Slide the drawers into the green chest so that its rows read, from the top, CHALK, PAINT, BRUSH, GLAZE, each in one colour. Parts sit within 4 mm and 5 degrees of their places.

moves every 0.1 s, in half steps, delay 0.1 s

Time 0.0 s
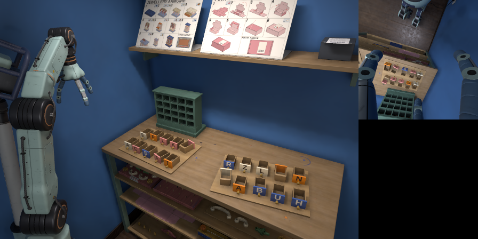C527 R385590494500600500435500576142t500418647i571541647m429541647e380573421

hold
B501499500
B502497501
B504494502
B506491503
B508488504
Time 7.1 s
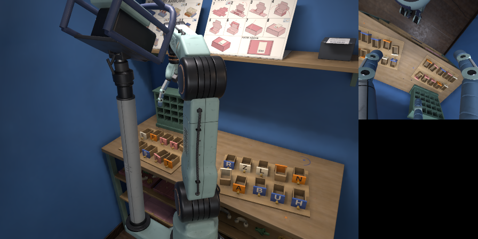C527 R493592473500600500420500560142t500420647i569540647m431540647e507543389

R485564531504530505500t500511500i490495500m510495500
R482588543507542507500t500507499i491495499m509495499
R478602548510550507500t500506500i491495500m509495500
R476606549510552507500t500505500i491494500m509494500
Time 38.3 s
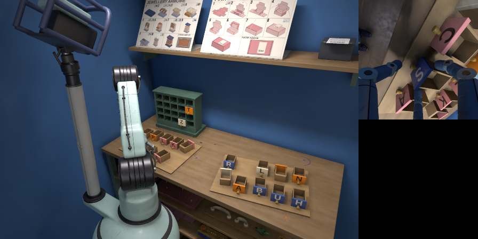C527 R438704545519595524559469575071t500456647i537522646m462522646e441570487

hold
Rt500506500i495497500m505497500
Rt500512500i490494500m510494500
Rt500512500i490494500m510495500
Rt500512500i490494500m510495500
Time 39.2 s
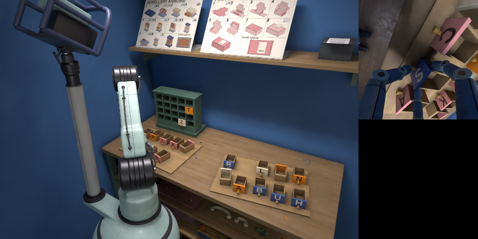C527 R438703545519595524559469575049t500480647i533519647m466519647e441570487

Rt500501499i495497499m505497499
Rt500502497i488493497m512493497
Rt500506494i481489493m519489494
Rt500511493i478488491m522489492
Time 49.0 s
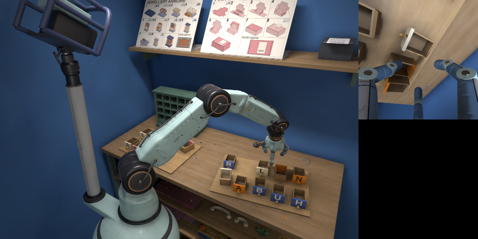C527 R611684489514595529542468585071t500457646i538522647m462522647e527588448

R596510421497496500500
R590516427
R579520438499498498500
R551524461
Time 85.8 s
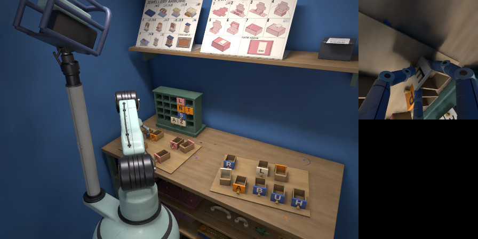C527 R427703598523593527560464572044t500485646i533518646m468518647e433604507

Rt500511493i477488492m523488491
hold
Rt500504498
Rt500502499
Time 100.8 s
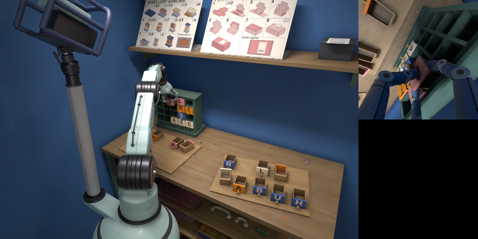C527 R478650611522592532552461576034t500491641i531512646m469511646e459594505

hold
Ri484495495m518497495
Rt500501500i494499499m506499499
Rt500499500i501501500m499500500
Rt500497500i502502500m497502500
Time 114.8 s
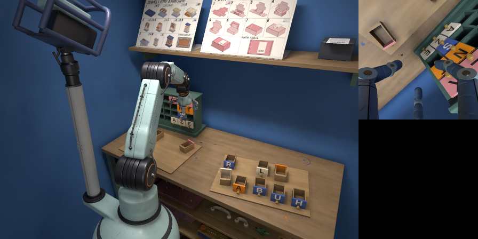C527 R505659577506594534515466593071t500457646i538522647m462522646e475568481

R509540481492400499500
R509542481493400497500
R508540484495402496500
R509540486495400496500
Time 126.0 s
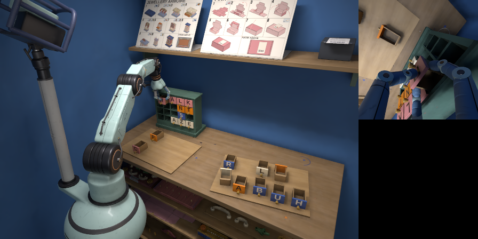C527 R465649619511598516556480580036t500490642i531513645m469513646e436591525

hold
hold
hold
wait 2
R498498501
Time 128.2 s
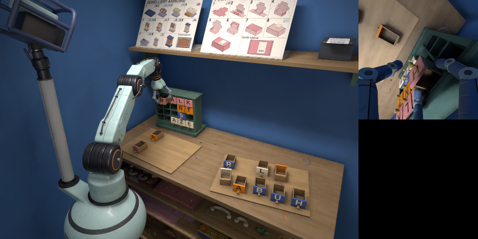C527 R464649619512598516556480580072t500457646i539522647m461522647e436591525

R485500479t500499500
R479498471
R480500465
R492506461506502495500
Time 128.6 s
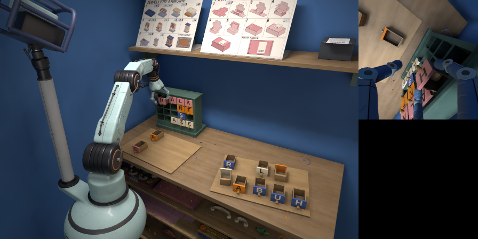C527 R461649614512598517556480580071t500457646i538521647m463522647e434582519

R506512461513504491500
R523516466518506487500
R532518476519506489500
R532508499513502493500
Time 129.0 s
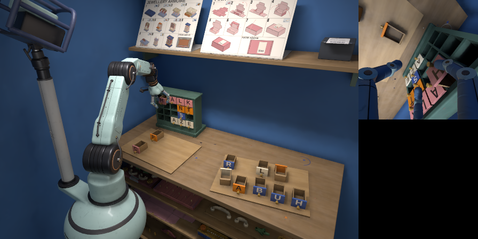C527 R465652607521594528557465575071t500457646i538521647m463522647e433570509

R528496524
R525498538
R523504542
R518504531
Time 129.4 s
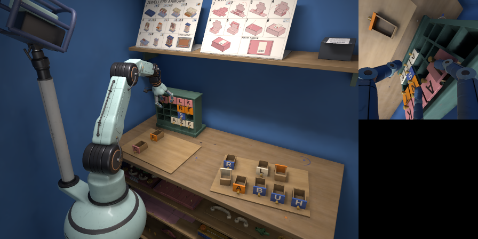C527 R470652614521593529557464574071t500457646i538521647m463522647e436575514

R510502517
R505498506
Ri500504500
hold
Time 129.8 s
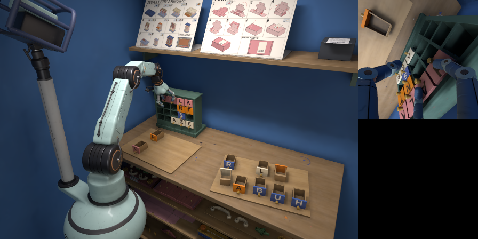C527 R472652616521593529556464574069t500457646i537518647m463522647e436578515

Ri501506500
R500502500i501507500
R491500484i501508500
R484500465
R493504433i501502500
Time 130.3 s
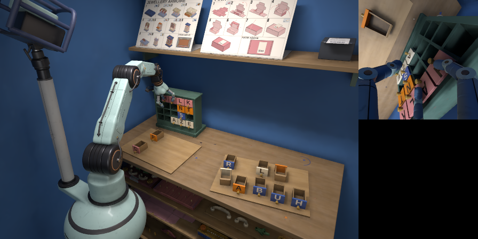C527 R471652614521593530556463574071t500457646i537524647m463522647e435574512

R512510405500498500500i500498500
R542516391498496501500i500497500
R562520388497496500500
R573522393497494500500
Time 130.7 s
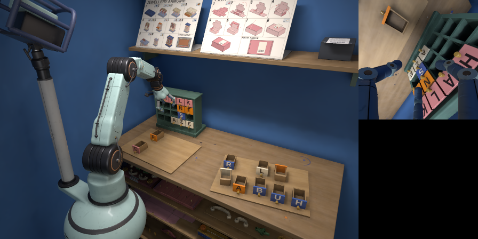C527 R476655593521593530555463575071t500457646i538523647m463522647e437562498

R575520399498494501500
R579522398497496502500
R581522397497496500500
R579522398497494500500
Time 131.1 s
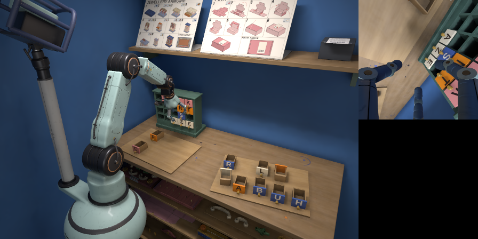C527 R492660571519593530552464578071t500457646i538522647m463522647e442557487

R579522398497494500500
R581524397497494500500
R579522398497494500500
R579522398497494500500
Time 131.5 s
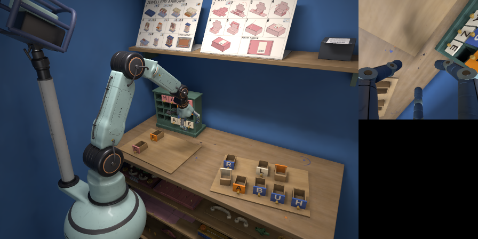C527 R509665548517594530548465580071t500457646i538522647m463522647e449556480

R581522397497494500500
R579524398497496500500
R578524399497496500500
R579524398497494500500
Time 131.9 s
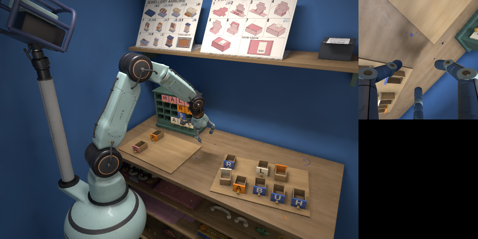C527 R526670526516594530545466582071t500457646i538522647m463522647e458558473

R578522396497494500500
R579522398497494500500
R579522398497494500500
R579524398497494500500
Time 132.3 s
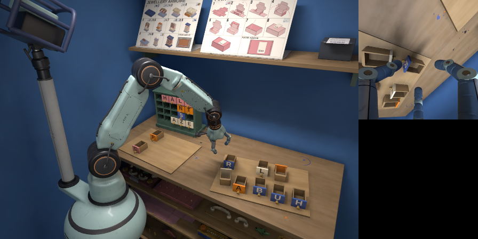C527 R543675504514594530541467585071t500457646i538522647m463522647e470563466

R579524398497496500500
R578524399497496500500
R576524398497496500500
R578524399499494498500
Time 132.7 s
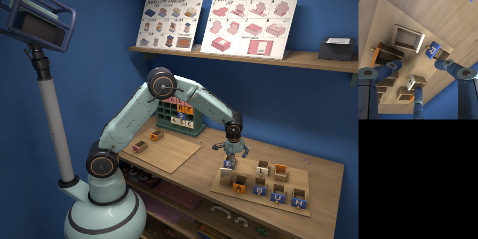C527 R560680482512595529538468587071t500457646i538522647m463522647e483572457

R578528399499494498500
R572532405497496500500
R561534421498496501500
R540534449
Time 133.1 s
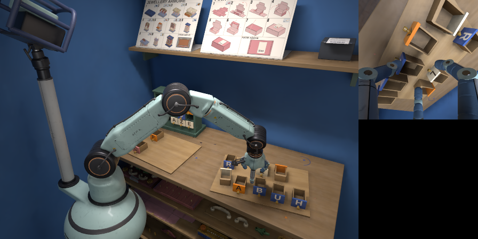C527 R576686461511595529535469589071t500457646i538522647m463522647e495587446

R520530476
R507516493
hold
hold
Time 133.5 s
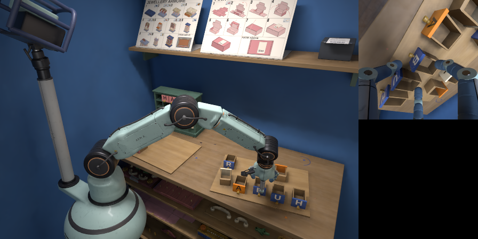C527 R580691456510595529534469589071t500457646i538522647m463522647e497591445

hold
R494518505499500498500
R490538507500498497500
R492548506
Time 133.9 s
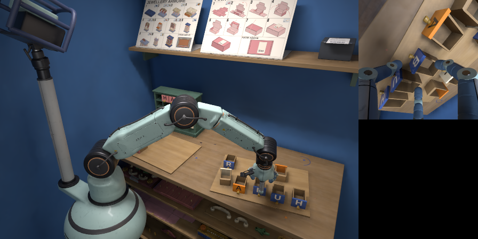C527 R579695456511595529533469589071t500457646i538522647m463522647e498592445

R497548502499500498500
R500538500
R500524500
R500512500
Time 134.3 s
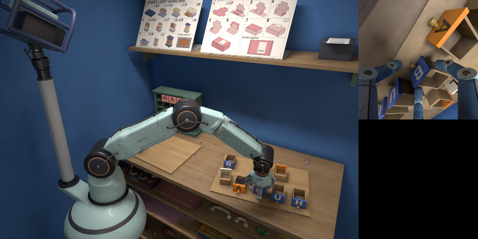C527 R579703457512595529533469589071t500457646i538522647m463522647e500595445

hold
R500500500
Rt500512500i490494500m510494500
hold
Rt500512500i490494500m510494500
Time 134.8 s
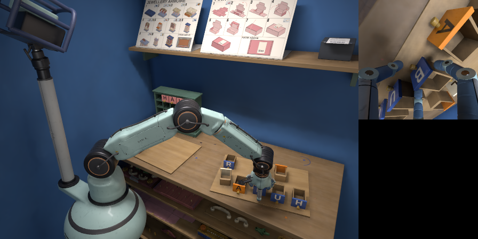C527 R579703457512595529533469589057t500465647i533519647m468518647e500596445

Rt500512500i500500499m500501500
Rt500512500i501501499
Rt500512500
Rt500512500
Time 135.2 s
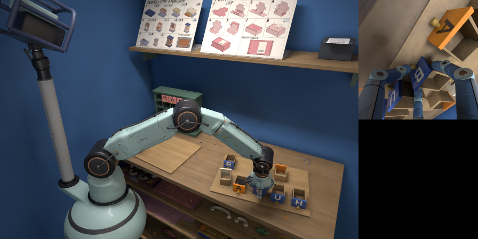C527 R579703457512595529533469589049t500479647i534519647m467519647e500596445

Rt500507500i499500500m502499499
Rt500501498i493497499m508495498
Rt500504495i485492496m515491495
Rt500509493i478488492m521488492
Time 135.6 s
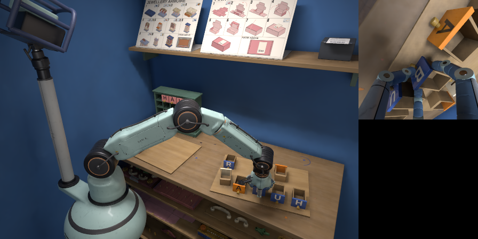C527 R579703457512595529533469589042t500485645i533517646m469516646e500596445

Rm521490492
Ri479492493
Rt500504498
Ri479494493
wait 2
R500482500
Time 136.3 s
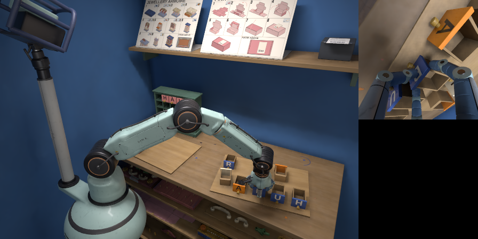C527 R579703457512595529533469589035t500490642i532513645m470512645e500596445

R497460502
R483440517
R467432536
R443444561500502500500i479495493
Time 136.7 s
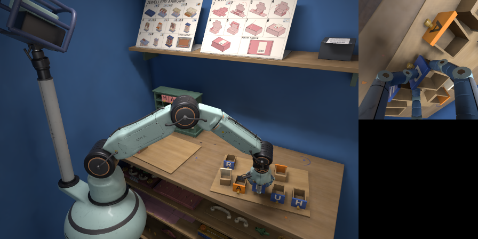C527 R576694459512595529533469589035t500490642i532513645m470512645e494586448

R426462581501504502500
R415476591501504502500m521495493
R414486592500504500500
R414490592500504500500
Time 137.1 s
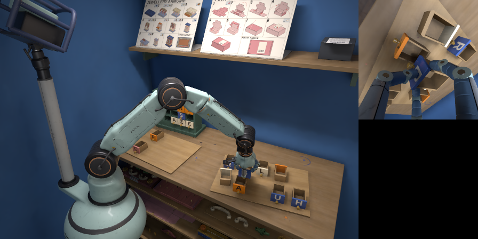C527 R560686477513595528535469588035t500490642i532513645m470512645e482572458

R414492592
R415492594501504502500
R415492594
R414492592501504502500
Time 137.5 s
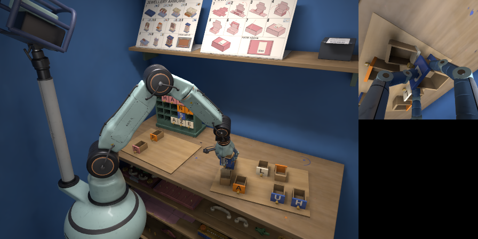C527 R541685497514595528538469587035t500490642i532513645m470512645e471564467

R412492593i478495493
R414492592500504500500
R414492592
R412492593501504502500
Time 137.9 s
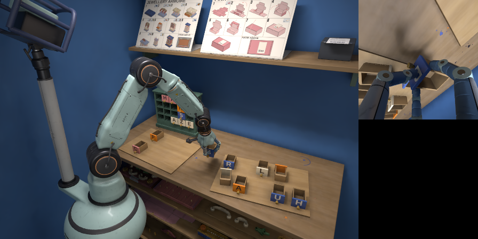C527 R523683517515595527541469586035t500490642i532514645m470512645e460559475

R413492595501504502500m522495493
R413490595501504502500
R412492593
R412492593501504502500
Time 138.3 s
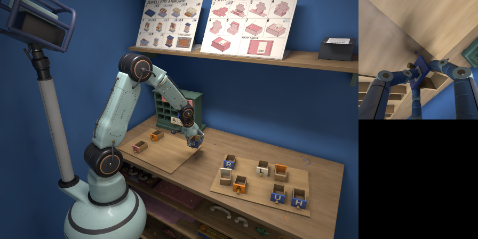C527 R504682537516595526543469585035t500490642i532514645m470512645e450558483

R415492594
R414492592501504502500
R412492593501504502500i478495493m522496492
R411492595501504502500
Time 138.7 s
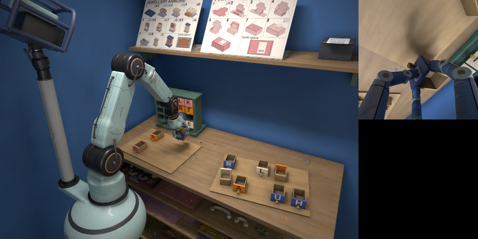C527 R485680557516595526545470584035t500490642i532514645m470512645e442559491

R414494592501504502500
R413494591503504500500
R413492591503504500500
R414492592501504502500
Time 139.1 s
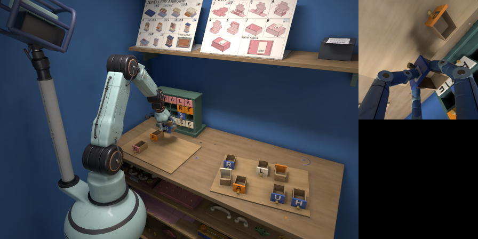C527 R467678577517595526548469582035t500490642i532514645m470512645e435563500

R416494596500504500500
R420494598500504500500i478496493
R426494598501504502500
R446494599501504502500
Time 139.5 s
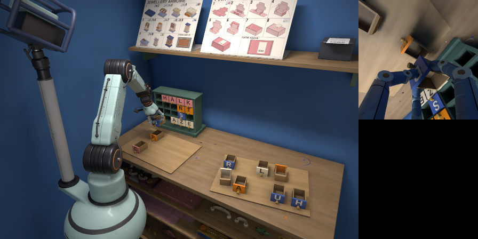C527 R449677598518595524550470581035t500490642i532514645m470512645e427572513

R469496594t500503499
R493498569
R511500542
R513498518
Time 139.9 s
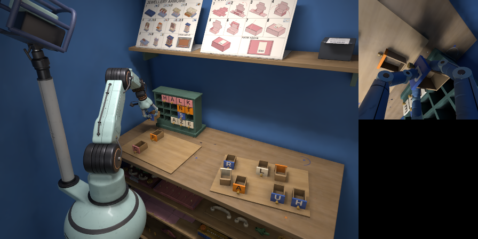C527 R444676616518595524552470580035t500490642i532514645m470512645e426583522

Rm523496492
R500498500502500499500
hold
hold
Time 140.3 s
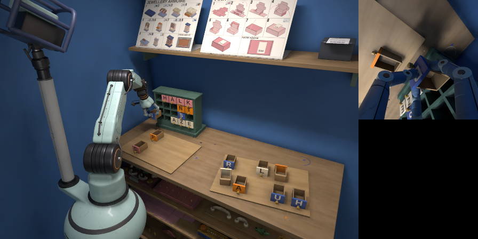C527 R445676617519595524552469580035t500490642i532514646m470512645e426583522

R509498509502500499500
R516496518503500498500
R520498528
R521500532
